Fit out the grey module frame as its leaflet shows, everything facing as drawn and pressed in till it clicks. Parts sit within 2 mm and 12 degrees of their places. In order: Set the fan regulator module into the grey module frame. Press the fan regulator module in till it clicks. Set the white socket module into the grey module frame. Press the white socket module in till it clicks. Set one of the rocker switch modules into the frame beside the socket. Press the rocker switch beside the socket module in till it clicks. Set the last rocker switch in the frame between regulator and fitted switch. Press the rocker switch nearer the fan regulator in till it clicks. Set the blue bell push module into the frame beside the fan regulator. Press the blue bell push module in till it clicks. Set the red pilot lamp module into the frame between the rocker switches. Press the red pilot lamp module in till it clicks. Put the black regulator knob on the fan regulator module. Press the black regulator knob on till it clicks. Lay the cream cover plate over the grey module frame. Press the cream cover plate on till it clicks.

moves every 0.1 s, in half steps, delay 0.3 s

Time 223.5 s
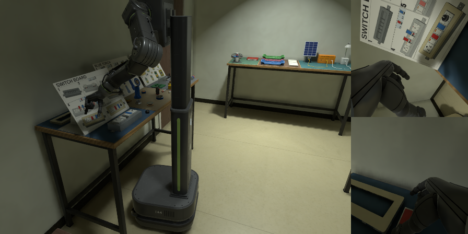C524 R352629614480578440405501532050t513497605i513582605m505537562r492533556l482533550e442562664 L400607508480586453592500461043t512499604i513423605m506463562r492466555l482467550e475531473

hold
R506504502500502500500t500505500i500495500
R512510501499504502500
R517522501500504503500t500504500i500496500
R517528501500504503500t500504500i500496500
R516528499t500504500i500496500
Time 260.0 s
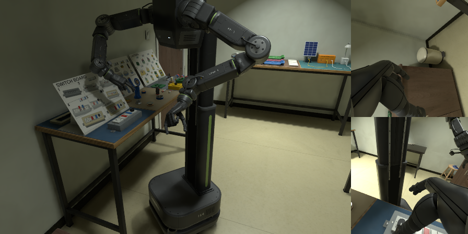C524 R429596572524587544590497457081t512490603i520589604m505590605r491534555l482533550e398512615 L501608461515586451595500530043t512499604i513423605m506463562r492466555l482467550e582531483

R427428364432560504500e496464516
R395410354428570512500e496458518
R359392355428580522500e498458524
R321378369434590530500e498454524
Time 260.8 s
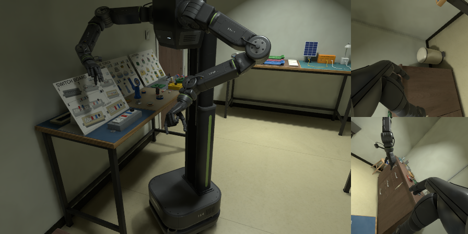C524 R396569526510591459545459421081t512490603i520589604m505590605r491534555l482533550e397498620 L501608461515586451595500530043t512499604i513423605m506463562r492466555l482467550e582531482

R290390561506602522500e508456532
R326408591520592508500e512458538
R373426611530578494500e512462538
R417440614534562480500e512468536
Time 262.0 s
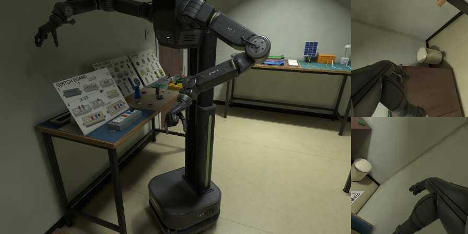C524 R342531555485599499454493412081t512490603i520589604m505590605r491534555l482533550e403478635 L501608461515586451595500530043t512499604i513423605m506463562r492466555l482467550e581531482

R524482508500492486500
hold
R506494502
hold
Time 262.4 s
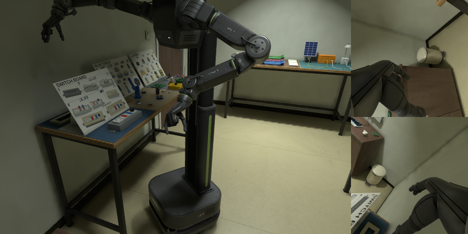C524 R348526558498600500459499409081t512490603i520589604m505590605r491534555l482533550e404476637 L501607461515586451595500530043t512499604i513423605m506463562r492466555l482467550e581531482

hold
hold
B501499500
B509495502
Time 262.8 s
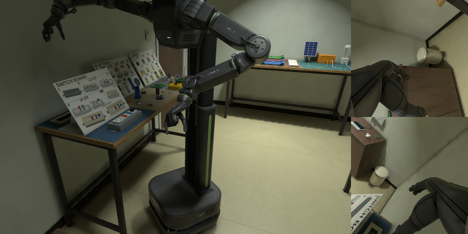C524 R349525558500600500460500408081t512490603i520589604m505590605r491534555l482533550e404476637 L501608461515586451595500530043t512499604i513423605m506463562r492466555l482467550e581531482

B522488504
B534481505
B540478505
B537480505
B527485504
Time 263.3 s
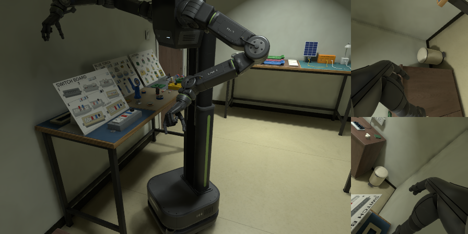C524 R345524557499600500461500408081t512490603i520589604m505590605r491534555l482533550e394476636 L497607461515586451595501531043t512499604i513423605m506463562r492466555l482467550e573531483

B513493502
hold
hold
hold
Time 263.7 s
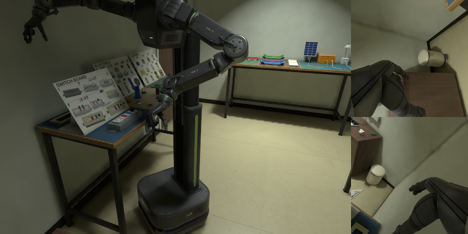C524 R324527555501600500462501408081t512490603i520589604m505590605r491534555l482533550e381476635 L479608461517586451595499532043t512499604i513423605m506463562r492466555l482467550e561531484

hold
hold
hold
hold
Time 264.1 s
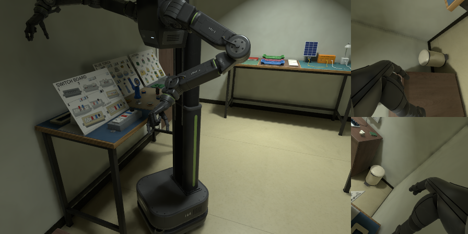C524 R330524555499600500462500408081t512490603i520589604m505590605r491534555l482533550e381476635 L483607461516586451595501532043t512499604i513423605m506463562r492466555l482467550e562531484

hold
hold
hold
hold
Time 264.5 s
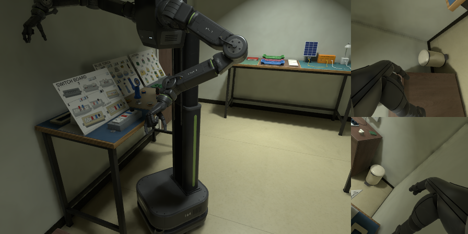C524 R327526555500600500462500408081t512490603i520589604m505590605r491534555l482533550e381476635 L481607461516586451595500532043t512499604i513423605m506463562r492466555l482467550e561531484

hold
hold
R504504502e500506500 L504506502e500506500
R506514502e500518500 L504516502e500518500
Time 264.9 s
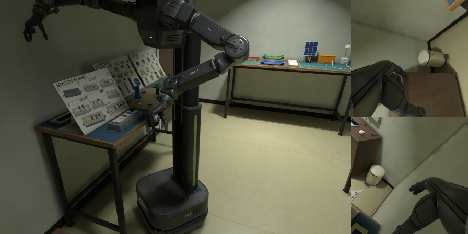C524 R328525555500600500462500408081t512490603i520589604m505590605r491534555l482533550e381476635 L482608461516586451595500532043t512499604i513423605m506463562r492466555l482467550e561531484

R504530502e500534498 L504532502e500534500
R502546502e500548498 L500546500e498548500
R500560502e498556498 L500560500e498560502
R500568502e498562500 L500568500e498566504
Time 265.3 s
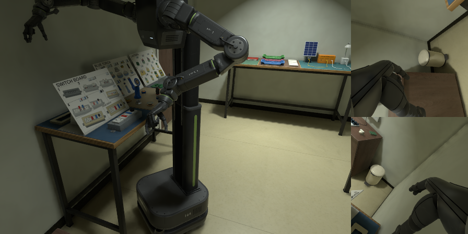C524 R328527555500600500462500408081t512490603i520589604m505590605r491534555l482533550e381478635 L482609461516586451595500532043t512499604i513423605m506463562r492466555l482467550e561533484

R502564502e498562500 L502564502e498564504
R504558502e498558500 L502558502e498558502
R504550500e500552498 L502550502e500552500
R502550500e500552498 L502550502e500552498
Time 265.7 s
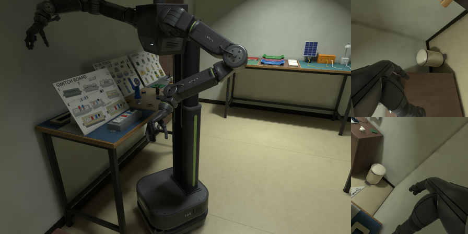C524 R327537555500600500462500408081t512490603i520589604m505590605r491534555l482533550e381488635 L481619461516586451595500532043t512499604i513423605m506463562r492466555l482467550e561544485

R502552500e500554498 L502552500e500554498
R502556502e500558498 L502556500e498558500
R502554502e500558500 L500556500e498558498
R502554502e500558500 L500556502e498558500
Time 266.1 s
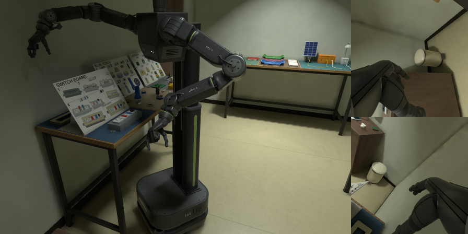C524 R328546555500600500462500408081t512490603i520589604m505590605r491534555l482533550e381497635 L481628461516586451595500532043t512499604i513423605m506463562r492466555l482467550e561553485

R502552502e500556498 L502554502e498556500
R502554502e500556498 L502554502e500554500
R502552502e500554498 L502552500e500554498
R502548500e500554498 L502548500e500552496
